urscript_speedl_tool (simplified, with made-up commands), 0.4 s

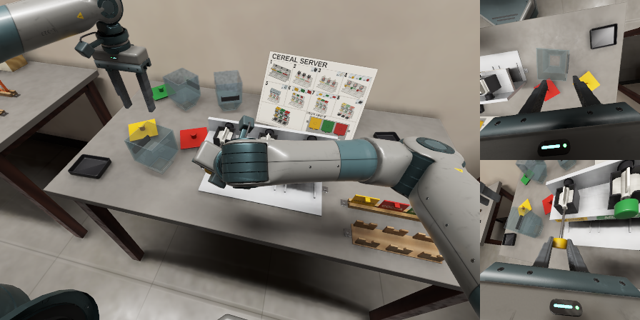R -74 475 394, -32 75 58, 84 51 -19, 34. L -298 406 578, 0 100 0, -97 0 23, 66. Base. Camera 640, 0 75 66, 100 0 0

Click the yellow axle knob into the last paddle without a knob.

right: speedl(in_tool([0.088, 0.003, 0.049, 0.00, 0.01, -0.01]), a=5)
right: rq_move(254)
left: speedl(in_tool([0.000, 0.000, 0.000, 0.00, 0.00, 0.00]), a=5)
left: rq_move(123)
set_base([0.000, 0.000, 0.000])
